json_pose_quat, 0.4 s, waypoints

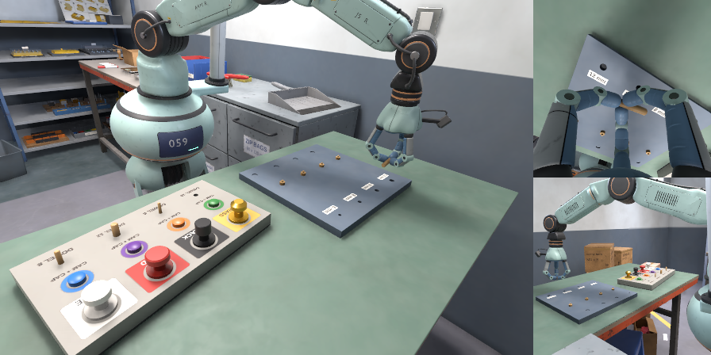R 575 322 83, -2 6 -100, 15 -99 -6, 6, tips 0 -10 131, 10 4 131, -11 5 131. Base. Camera 922 -316 383, -70 53 -47, 59 81 4
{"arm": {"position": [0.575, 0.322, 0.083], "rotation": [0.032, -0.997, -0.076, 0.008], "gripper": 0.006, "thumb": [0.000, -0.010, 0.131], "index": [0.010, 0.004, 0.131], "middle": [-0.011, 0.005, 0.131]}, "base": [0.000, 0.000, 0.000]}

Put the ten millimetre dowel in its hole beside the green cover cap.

{"arm": {"position": [0.573, 0.334, 0.087], "rotation": [0.162, -0.983, -0.080, 0.035], "gripper": 0.000, "thumb": [0.000, -0.011, 0.130], "index": [0.003, 0.004, 0.127], "middle": [-0.005, 0.004, 0.128]}}
